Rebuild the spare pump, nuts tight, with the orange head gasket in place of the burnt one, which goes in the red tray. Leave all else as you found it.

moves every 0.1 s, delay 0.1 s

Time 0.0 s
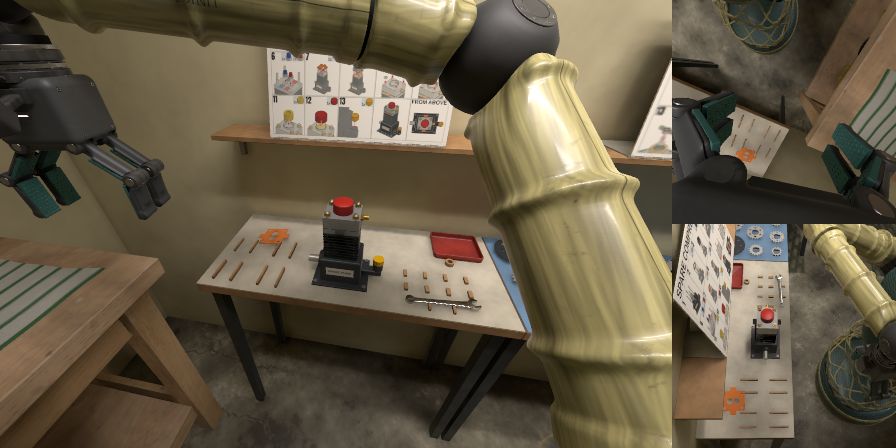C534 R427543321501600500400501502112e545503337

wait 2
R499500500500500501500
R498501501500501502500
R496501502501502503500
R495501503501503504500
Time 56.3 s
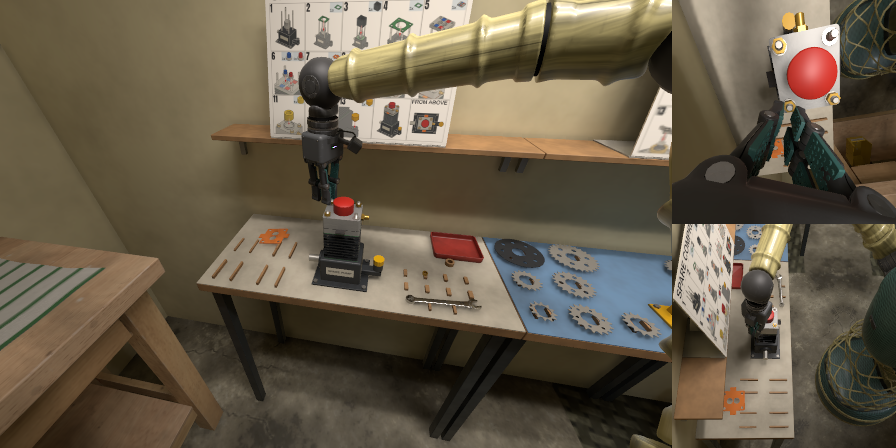C534 R493573385501600500456501410012e598500327

R501500491500452500500e513521511
R502500495499470500500e508513506
R502500499499493500510e503504501
R502500504499519500507
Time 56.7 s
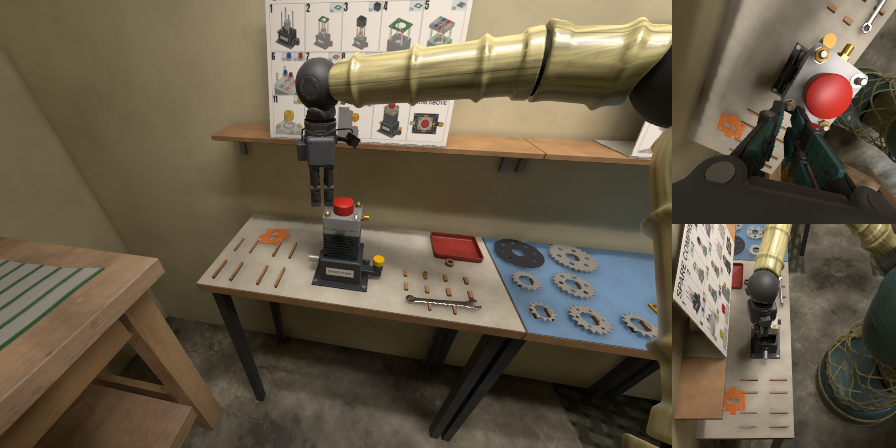C534 R493573382500600500509500400012e601505330

R502500508500540500500e491484492
R502499509500549499500e489481489
R503500508499551500500e489480488
R505500507500551500500e490479486
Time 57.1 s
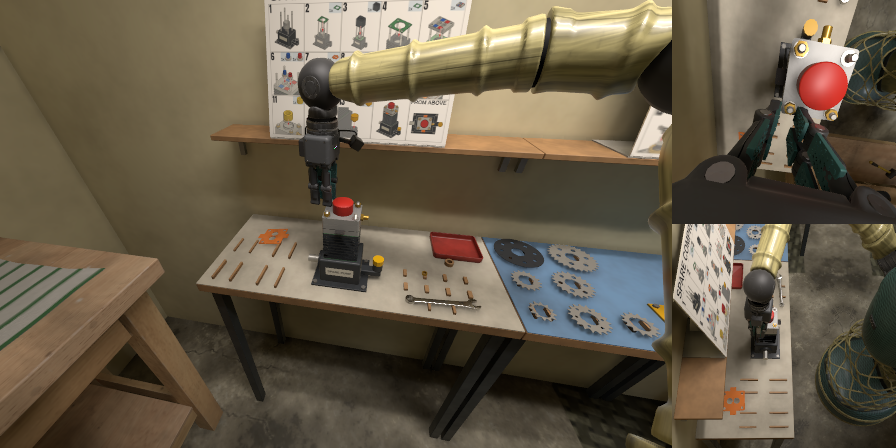C534 R494573386500600500452500412019e597498326

R506499506500550500500e490479485
R507499504500550500500e490479484
R509499503500551500500e489478483
R509500502500551500500e488478481
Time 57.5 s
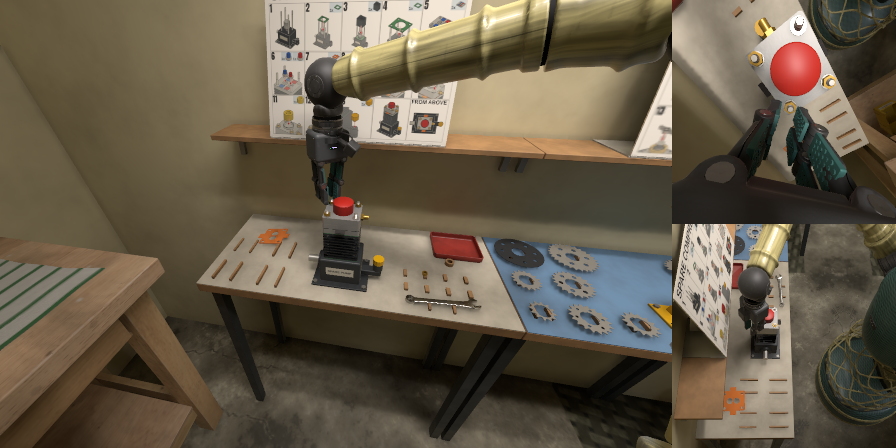C534 R497573388500600500405500470019e592489319

R508499500500547500500e487479482
R505499499500529500500
R501499500500507500481
R497500501500480500500
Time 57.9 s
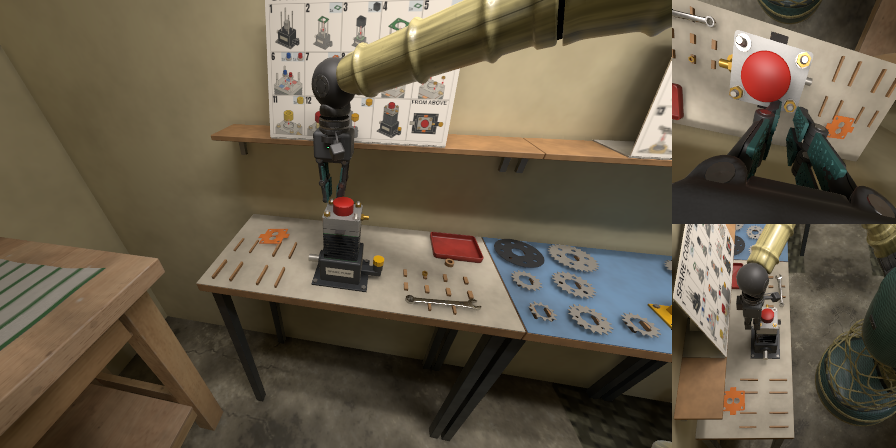C534 R500573388500600500403500524019e589483314

R493500501500459500500e511519517
R492500499500451500500e513524520
R492501497500449500500e512524519
R493501495501448500500e513523517
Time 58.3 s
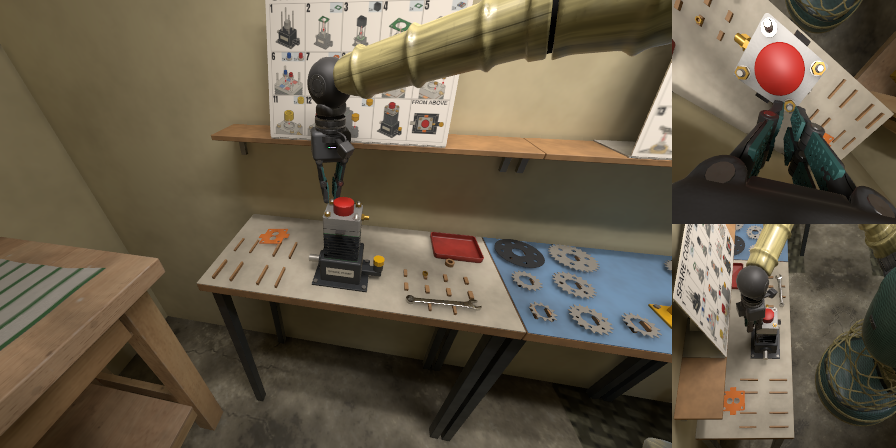C534 R497573388500600499406500466012e593491321

R494501494501449501500e513522516
R496501493500449501500e513522515
R497501492500449500500e512522514
R499501491500448500500e513522512
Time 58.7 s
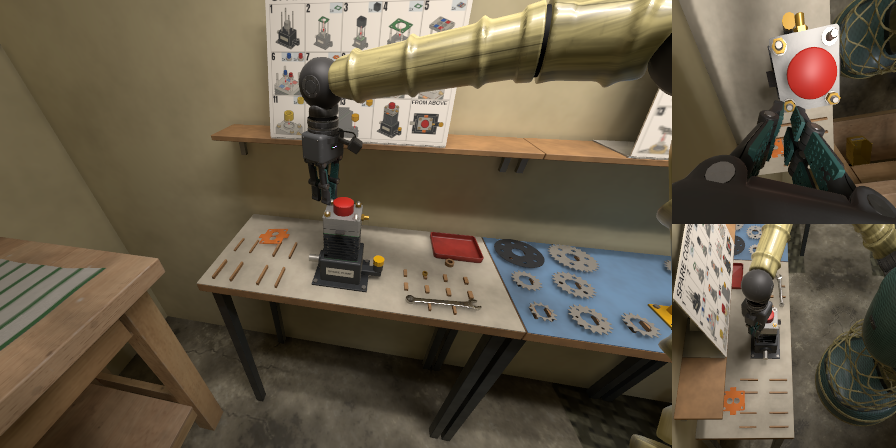C534 R493573385500600500456500410012e598500327

R501501491500452500500e512521511
R502501495499470500500
R503501499499489500500
hold
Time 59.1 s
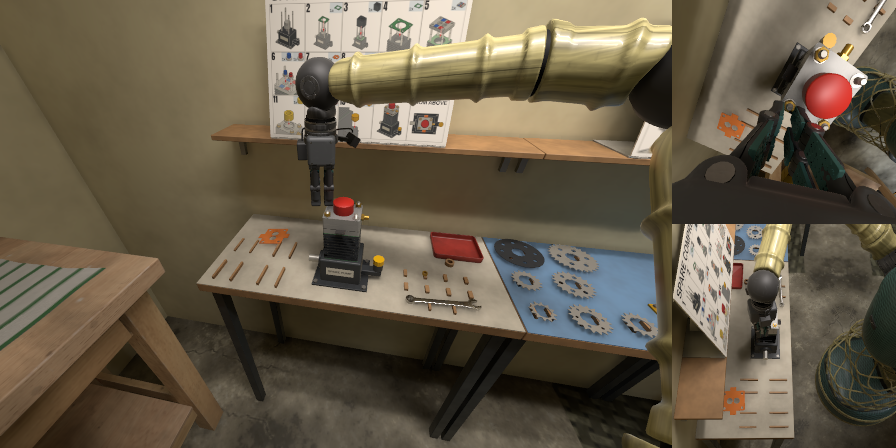C534 R493573382500600500510500400012e601506330

hold
R502501500
R501501501500503499510
R502501504500521499507
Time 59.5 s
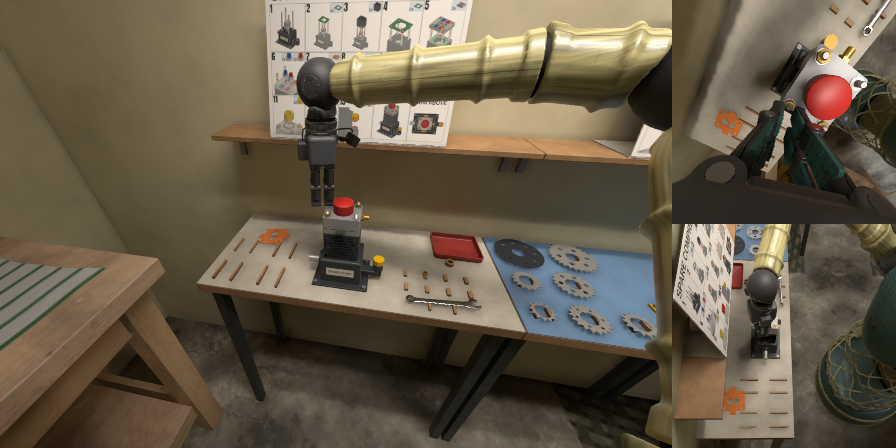C534 R493573383500600499508499400016e601506330

R501501507500541500500e491484491
R501499508500550500500e490482489
R503499509500551500500e489481488
R505499508500550500500e489479487
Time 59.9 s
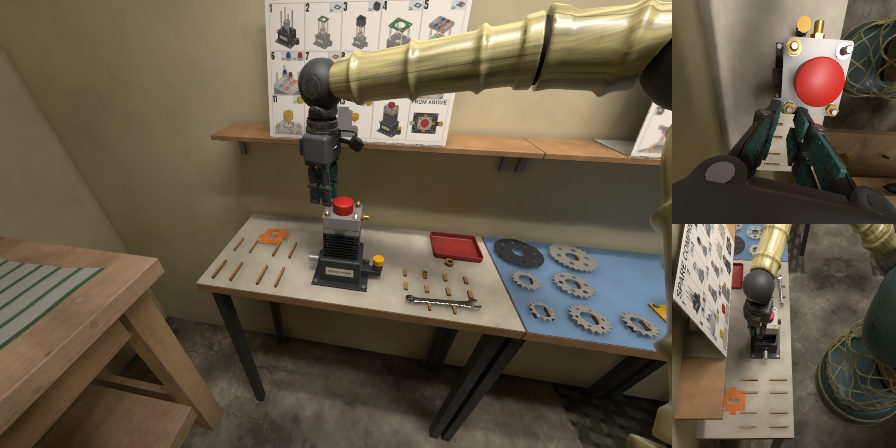C534 R494573386500600500444500417019e597498326

R506499506500550500500e489479486
R508499504500550500500e490479484
R509500503499551500500e489478483
R508500501499551500500e488477482
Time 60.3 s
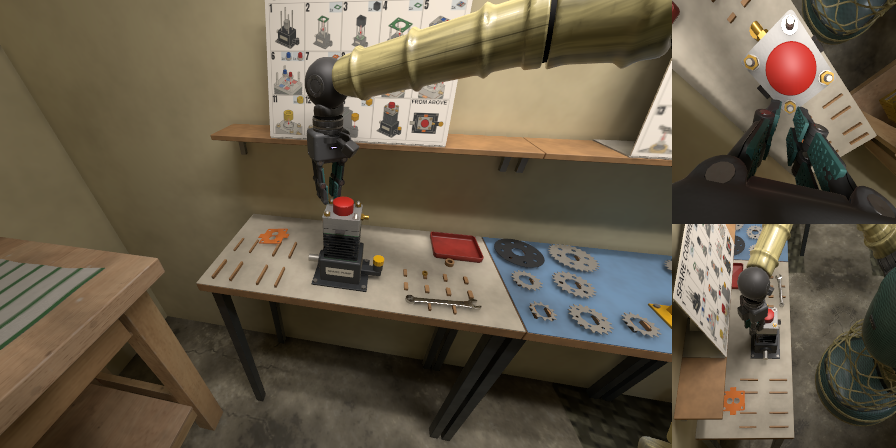C534 R497573388500600499402500479019e592489319

R508499500500547500500e488479482
R505499499500529500500e492487488
R501500500500507500481e498497497
R496500501500480500500
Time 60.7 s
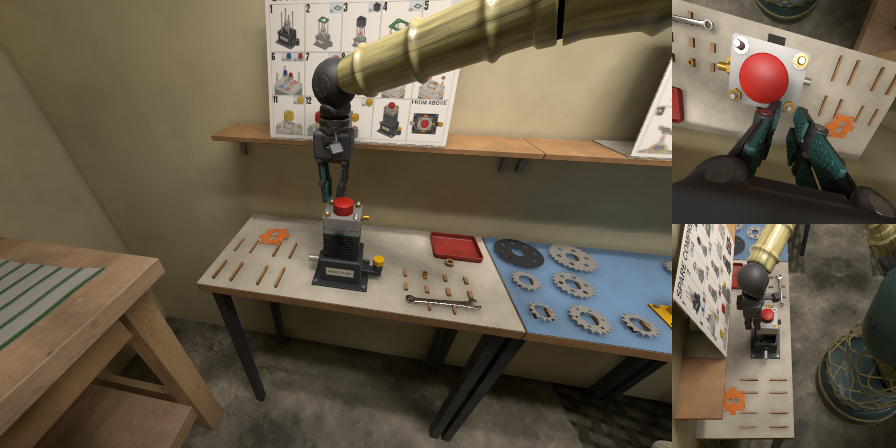C534 R500573388500600500403500523015e589483314

R493500500501459500500e511519516
R491500499501450500500e513523519
R491500497501449500500e512523519
R492500496500449500500e512523518
